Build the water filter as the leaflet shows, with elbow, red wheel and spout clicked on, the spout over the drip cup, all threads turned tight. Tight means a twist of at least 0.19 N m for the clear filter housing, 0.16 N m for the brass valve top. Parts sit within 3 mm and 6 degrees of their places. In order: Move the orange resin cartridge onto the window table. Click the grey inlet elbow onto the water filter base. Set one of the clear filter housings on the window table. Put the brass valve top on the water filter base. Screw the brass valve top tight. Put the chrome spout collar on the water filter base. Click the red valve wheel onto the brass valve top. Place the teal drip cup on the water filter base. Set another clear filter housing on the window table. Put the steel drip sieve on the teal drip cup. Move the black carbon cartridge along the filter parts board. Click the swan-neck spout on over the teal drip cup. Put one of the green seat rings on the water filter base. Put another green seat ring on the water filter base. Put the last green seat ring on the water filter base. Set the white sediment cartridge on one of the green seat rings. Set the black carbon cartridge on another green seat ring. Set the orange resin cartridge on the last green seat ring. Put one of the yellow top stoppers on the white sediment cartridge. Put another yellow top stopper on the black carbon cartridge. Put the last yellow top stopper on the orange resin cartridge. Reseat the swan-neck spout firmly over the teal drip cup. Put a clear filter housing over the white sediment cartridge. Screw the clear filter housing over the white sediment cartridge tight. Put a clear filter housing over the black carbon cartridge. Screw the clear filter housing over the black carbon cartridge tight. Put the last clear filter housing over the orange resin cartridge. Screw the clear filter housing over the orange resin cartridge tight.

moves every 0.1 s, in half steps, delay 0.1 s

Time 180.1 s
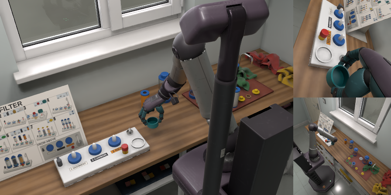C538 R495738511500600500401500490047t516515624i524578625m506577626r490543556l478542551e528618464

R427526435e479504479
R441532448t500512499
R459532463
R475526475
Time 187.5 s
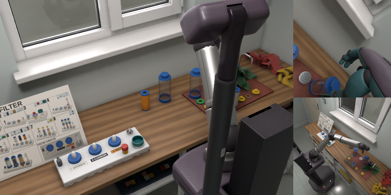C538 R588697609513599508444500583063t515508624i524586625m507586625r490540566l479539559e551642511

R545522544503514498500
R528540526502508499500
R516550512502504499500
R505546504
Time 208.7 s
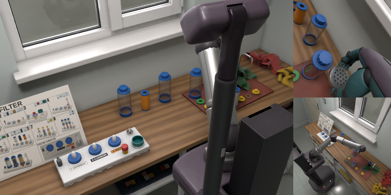C538 R568712595500600501411500545049t515513624i523577625m506577626r490543556l478542551e549641510

R410496401498484501500e435440429
R409502399498484501500e444444424
R412510400499484498500e451448424
R410516401499482498500e458454425
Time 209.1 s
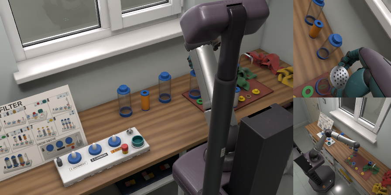C538 R552711579500600501407499537049t515513624i523577625m506577626r490543556l478542551e538631497

R411522403499482498500e464458428
R411526403498484501500e473464431
R414530404498484501500e478466432
R414532404498484501500e483470434
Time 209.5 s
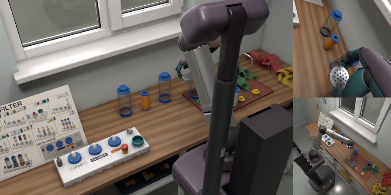C538 R539715564500600501404500528049t515513624i523577625m506577626r490543556l478542551e534625487

R414532404500484500500e486472434
R414530404500484500500e490474437
R414530404500484500500e494476439
R414530404498484501500e496480443
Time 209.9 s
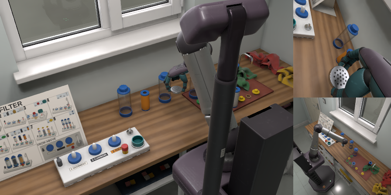C538 R524720548500600500402500519049t515513624i523577625m506577626r490543556l478542551e531620476

R414530404498484501500e498484448
R414530404500482500500e499486453
R414530404500484500500e498486455
R414532404500484500500e496490461
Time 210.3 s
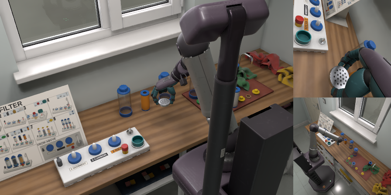C538 R509726531500600500400500509049t515513624i523577625m506577626r490543556l478542551e531617466

R414532404500484500500e494494464
R417532404500484500500e492498470
R419532408499484503500e488500475
R425532416499486503500e483504482
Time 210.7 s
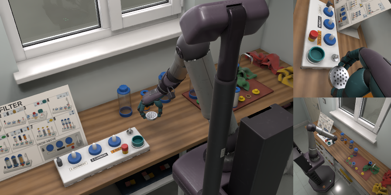C538 R492732513501600500400501499049t515513624i523577625m506577626r490543556l478542551e530615459

R438536429500488500500
R452538442500490500500
R468536459
R480530472
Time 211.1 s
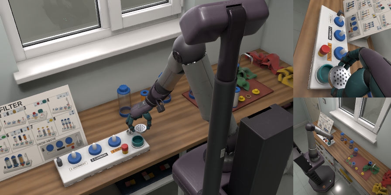C538 R482738502501600500400501492049t515513624i523577625m506577626r490543556l478542551e527616457

hold
R499508494500498500500
hold
hold
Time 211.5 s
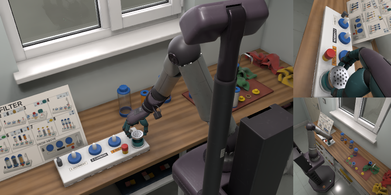C538 R479742498501600500400501490049t515513624i523577625m506577626r490543556l478542551e524618458

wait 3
R503498501
R505498502
hold
hold
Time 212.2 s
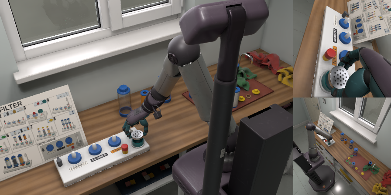C538 R479742498501600500401501490049t515513624i523577625m506577626r490543556l478542551e523618458

hold
hold
R500506500
R499516503
R501526502
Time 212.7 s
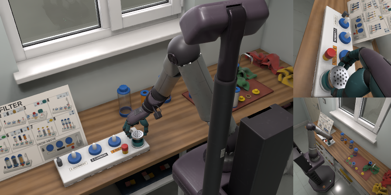C538 R479743499501600500401501490049t515513624i523577625m506577626r490543556l478542551e523618459

R501528502
R502526499501500502500
R502520499
R503512498
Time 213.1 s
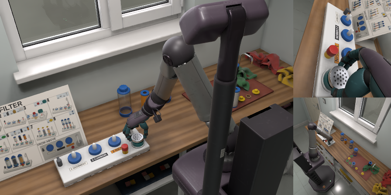C538 R479748499500600500401500490049t515513624i523577625m506577626r490543556l478542551e520621461

hold
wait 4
R502498499t500506500i500498500m500496499
Rt501500500i500499500m500499500
R502496499t500498500i500502500m500502500
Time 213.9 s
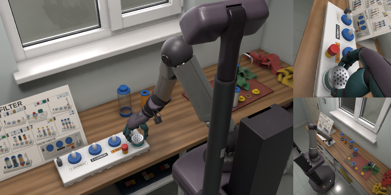C538 R479749499500600500401500490050t515512625i524577625m506577626r490543556l478542551e519621462

R503494501t500496500i500504500m500505500
R503486501t500493500i500510500m500511500r500499502l500499501
R503480501t500495500i500508500m500509500r501497503l500500503
R503474498t500498500m500505500r500498506l500499503
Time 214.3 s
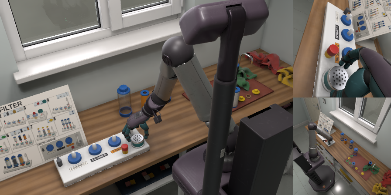C538 R479747499500600500401500490062t515507625i524584626m506585626r490542557l478541552e519621462

R503474498t500501500r500499504l501498506
R503480498r500500503
Rr500500502l500500503
Rr500500502l500500502
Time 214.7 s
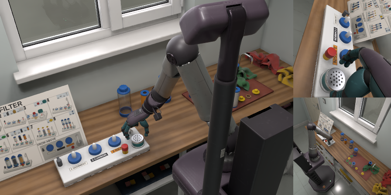C538 R479744499500600500401500490065t515507625i524587625m506587626r490540563l478539558e523619460

R503498501r500500502
Rr500500502
Rr500500502l501500501
R507492505500502500500t500502500i500499500m500499500
R519482517503508501500t500506500i500497500m500497499r500501500l501500499
R537468534505516502500t500501500i500499500m500499500r500500501l500499500e528484484
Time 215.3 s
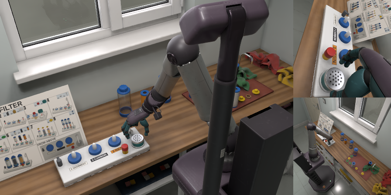C538 R480742500500600500400500491062t515508625i524586625m506586625r490540565l479539559e524618459

R557458553510524501500t500505500i500497500m500497500r500500499l500500499
R570454568512530500500t500501500i500499500m500499500r500500501l500500501
R583456582515536498500t500506500i500497500m500497500r500500499l500500499
R589460590515538498500t500499500i500499500m500499500r500500501l500500501
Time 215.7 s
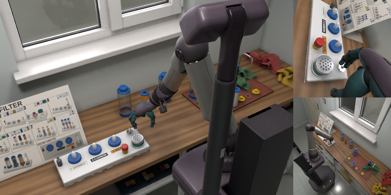C538 R490735511500600507400500508057t515512625i524583625m506584625r490540566l479539559e531614457

R592464591516540496500
R593464592516540496500i500501500
R593464592518542495500e520492495
R591464593517540493500e512496498
